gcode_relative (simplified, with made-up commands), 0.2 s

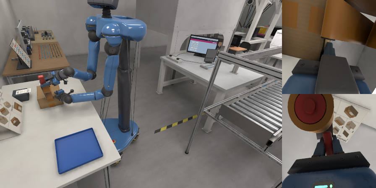R 574 28 290, 88 -26 -40, 0 84 -55, 26. L 503 -114 115, 34 -93 -15, 5 -14 99, 0. Base. Camera 474 1247 870, -46 -71 -53, -86 51 6

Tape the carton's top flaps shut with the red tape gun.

T1 G91 G1 X0.4 Y-59.0 Z35.5 A7.3 B0.0 C0.0 S0.2
T2 G91 G1 X0.4 Y0.3 Z3.7 A0.1 B0.8 C0.3 S0.0
